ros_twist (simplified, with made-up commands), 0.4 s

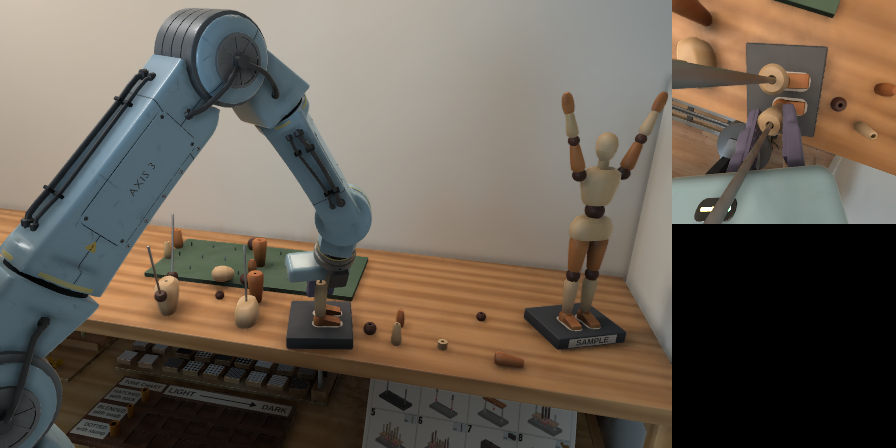R 570 -211 94, 41 23 -88, 49 -87 0, 24. Camera -297 -430 541, 91 22 -34, 24 -97 2

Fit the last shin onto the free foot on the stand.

twist: {linear: {x: 0.000, y: 0.000, z: 0.000}, angular: {x: 0.00, y: 0.00, z: 0.00}}
gripper: {position: 0.034}
